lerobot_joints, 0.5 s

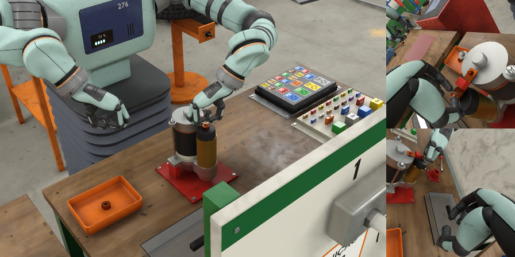R joints 117 90 -107 123 112 -47 26, 446 -219 252, 0 0 -100, 76 65 0, 6, tips 14 26 91, 15 52 91, 5 37 62. L joints 75 30 -46 79 128 -99 -17, 489 -3 186, 0 1 -100, 27 96 1, 6, tips 15 -26 90, 15 -52 92, 5 -36 61. Torso joints 279. Base. Camera 1133 -520 795, -64 48 -60, 62 79 -3
{"right_j1.pos": 117.0, "right_j2.pos": 90.0, "right_j3.pos": -107.2, "right_j4.pos": 123.2, "right_j5.pos": 112.1, "right_j6.pos": -46.7, "right_j7.pos": 26.3, "right_grip.pos": 7, "right_thumb_x.pos": 14.3, "right_thumb_y.pos": 26.0, "right_thumb_z.pos": 90.8, "right_index_x.pos": 15.1, "right_index_y.pos": 52.4, "right_index_z.pos": 91.4, "right_middle_x.pos": 5.4, "right_middle_y.pos": 36.7, "right_middle_z.pos": 62.0, "left_j1.pos": 74.7, "left_j2.pos": 30.3, "left_j3.pos": -46.5, "left_j4.pos": 78.9, "left_j5.pos": 128.4, "left_j6.pos": -99.4, "left_j7.pos": -17.4, "left_grip.pos": 7, "left_thumb_x.pos": 14.6, "left_thumb_y.pos": -25.8, "left_thumb_z.pos": 90.4, "left_index_x.pos": 14.8, "left_index_y.pos": -52.4, "left_index_z.pos": 91.7, "left_middle_x.pos": 5.5, "left_middle_y.pos": -36.2, "left_middle_z.pos": 61.2, "t1.pos": 278.7, "forward.pos": 0.0, "left.pos": 0.0, "turn_left.pos": 0.0}

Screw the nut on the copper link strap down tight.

{"right_j1.pos": 117.0, "right_j2.pos": 90.0, "right_j3.pos": -107.1, "right_j4.pos": 123.0, "right_j5.pos": 112.3, "right_j6.pos": -46.8, "right_j7.pos": 26.2, "right_grip.pos": 8, "right_thumb_x.pos": 13.9, "right_thumb_y.pos": 26.2, "right_thumb_z.pos": 90.9, "right_index_x.pos": 15.4, "right_index_y.pos": 52.2, "right_index_z.pos": 91.9, "right_middle_x.pos": 5.4, "right_middle_y.pos": 36.8, "right_middle_z.pos": 61.3, "left_j1.pos": 72.9, "left_j2.pos": 38.7, "left_j3.pos": -51.5, "left_j4.pos": 100.4, "left_j5.pos": 95.8, "left_j6.pos": -82.0, "left_j7.pos": 34.1, "left_grip.pos": 0, "left_thumb_x.pos": 14.6, "left_thumb_y.pos": -30.8, "left_thumb_z.pos": 90.4, "left_index_x.pos": 15.8, "left_index_y.pos": -47.4, "left_index_z.pos": 91.8, "left_middle_x.pos": 5.5, "left_middle_y.pos": -36.3, "left_middle_z.pos": 61.9, "t1.pos": 278.0, "forward.pos": 0.0, "left.pos": 0.1, "turn_left.pos": 0.0}
